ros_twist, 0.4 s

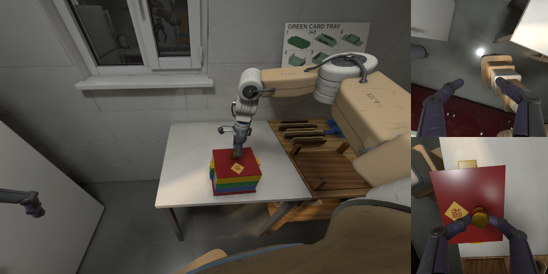R 412 -341 997, 0 0 -100, 89 -46 0, 26, tips 0 -20 145, 0 22 146. L 341 264 1166, 0 0 -100, 0 -100 0, 59, tips 0 38 146, 0 -38 146. Base. Head -26 43. Camera 92 -37 1480, 66 -32 -68, -44 -90 0

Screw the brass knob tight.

right_twist: {linear: {x: 0.000, y: 0.000, z: 0.000}, angular: {x: 0.00, y: 0.00, z: 0.00}}
right_gripper: {position: 0.033}
right_thumb: {thumb_x: 0.000, thumb_y: -0.087, thumb_z: 0.039}
right_index: {index_x: 0.000, index_y: 0.123, index_z: 0.067}
left_twist: {linear: {x: 0.000, y: 0.000, z: 0.000}, angular: {x: 0.00, y: 0.00, z: 0.00}}
left_gripper: {position: 0.060}
left_thumb: {thumb_x: 0.000, thumb_y: 0.000, thumb_z: 0.000}
left_index: {index_x: 0.000, index_y: 0.000, index_z: 0.000}
cmd_vel: {linear: {x: 0.000, y: 0.000}, angular: {z: 0.000}}
head: {pan: 0.00, tilt: 0.00}
